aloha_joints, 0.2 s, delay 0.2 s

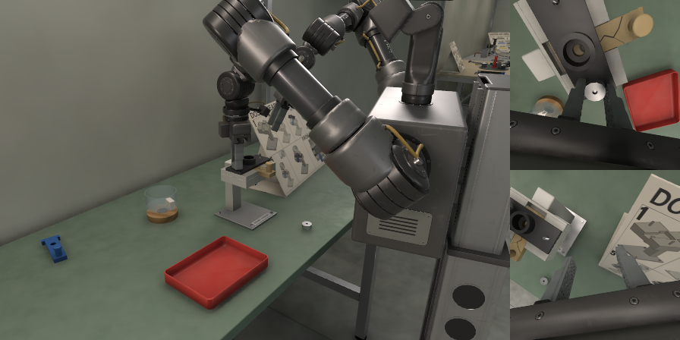R joints 148 35 -120 134 -52 16 -21, 444 -183 244, 34 20 -92, 51 -86 0, 56. L joints 133 1 -117 101 -56 37 -129, 470 22 187, 0 1 -100, -65 76 0, 26. Torso joints 613. Camera 40 915 570, 36 -85 -38, -92 -39 0
[2.314, 0.013, -2.050, 1.758, -0.976, 0.647, -2.248, 0.24, 2.575, 0.611, -2.102, 2.331, -0.912, 0.272, -0.369, 0.51, 0.613]

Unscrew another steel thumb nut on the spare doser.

[2.261, 0.036, -1.964, 1.752, -1.084, 0.609, -1.661, 0.15, 2.576, 0.611, -2.102, 2.331, -0.912, 0.272, -0.368, 0.51, 0.613]
